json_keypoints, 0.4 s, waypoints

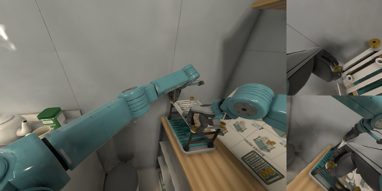R 558 28 185, 1 -1 -100, 69 73 0, 23, tips 15 27 124, 24 64 126, 7 65 125. L 729 183 185, 0 0 -100, -65 -76 -1, 22, tips 15 -28 124, 24 -64 126, 6 -65 126. Base. Head 34 29. Camera 187 50 507, 73 48 -49, 55 -83 0
{"right": {"points": [557.6, 29.0, 305.3, 543.7, 12.7, 185.4, 573.0, 43.7, 185.3], "thumb": [15.2, 26.7, 124.2], "index": [23.6, 63.9, 125.6], "middle": [6.8, 64.7, 125.0]}, "left": {"points": [728.6, 182.7, 304.9, 715.4, 167.2, 184.8, 742.5, 199.3, 185.0], "thumb": [14.9, -27.5, 124.3], "index": [23.7, -64.2, 125.7], "middle": [6.0, -64.8, 125.5]}, "base": [0.0, 0.0, 0.000], "head": [0.588, 0.511]}

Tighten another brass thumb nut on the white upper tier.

{"right": {"points": [558.1, 28.6, 305.5, 549.8, 19.1, 185.5, 567.9, 36.3, 185.5], "thumb": [15.0, 28.6, 124.5], "index": [23.9, 59.8, 125.1], "middle": [5.8, 62.3, 125.1]}, "left": {"points": [728.6, 183.3, 304.9, 720.7, 175.0, 184.9, 737.4, 192.3, 185.0], "thumb": [14.9, -30.1, 123.6], "index": [24.1, -59.6, 125.3], "middle": [6.0, -61.0, 124.7]}, "base": [0.0, -0.1, 0.000]}
